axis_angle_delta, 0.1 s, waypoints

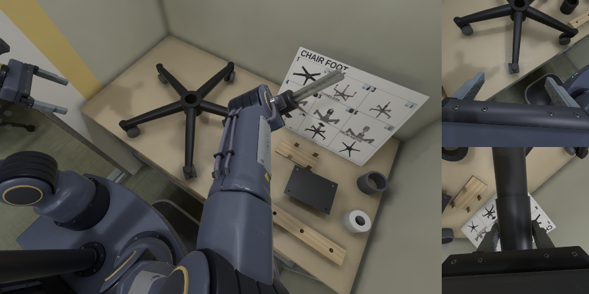R 593 -216 279, 70 -2 -72, 44 80 40, 55. L 276 335 285, 49 -37 -79, -60 -80 0, 110. Base. Camera 221 -301 743, 36 27 -89, 57 -82 -2

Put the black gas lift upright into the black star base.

right position: -1.3 8.1 2.0; rotation: -0.51 -0.60 0.62 19.9; gripper: 4.5
left position: 0.0 0.0 0.0; rotation: 0.08 0.25 0.97 0.8
base: 0.0 0.1 0.0
